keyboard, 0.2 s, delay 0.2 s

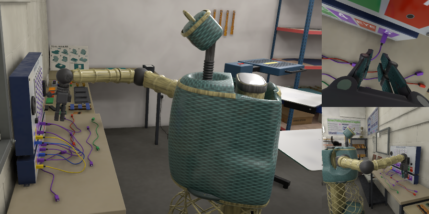R -528 606 1671, -14 99 -4, -29 0 96, 24. Base. Camera 694, 2 30 95, 100 -5 0

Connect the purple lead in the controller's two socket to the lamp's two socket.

> d18 r16 s20 q14
